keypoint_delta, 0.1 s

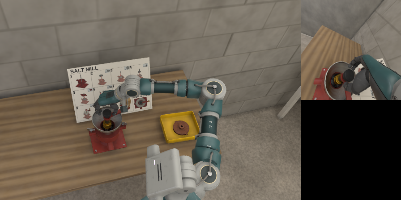R -84 1145 768, 0 100 0, -100 0 10, 47, tips 15 16 124, 24 78 125, 6 78 125, -10 40 66, -21 40 59. Base. Camera 2153, 8 80 60, 100 -10 0

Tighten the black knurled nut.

R499500501500499523503500475t500500500i500500500m500500500r500500499l500499501 B500500500
